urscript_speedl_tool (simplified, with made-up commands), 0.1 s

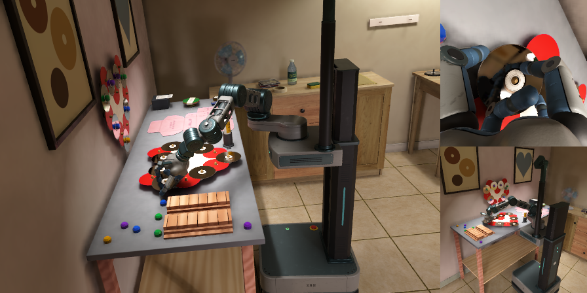R -298 766 1376, -55 80 23, 13 -19 97, 113, tips 0 -64 158, 28 0 158, 0 68 158, 24 0 98. Base. Camera 793, -4 41 91, 100 9 0

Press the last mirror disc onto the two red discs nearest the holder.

speedl(in_tool([-0.007, -0.003, 0.009, 0.00, 0.00, 0.00]), a=5)
rq_move(99)
set_thumb([0.000, 0.000, 0.000])
set_index([0.000, 0.000, 0.000])
set_middle([0.000, 0.000, 0.000])
set_ring([0.000, 0.000, 0.000])
set_base([0.000, 0.000, 0.00])
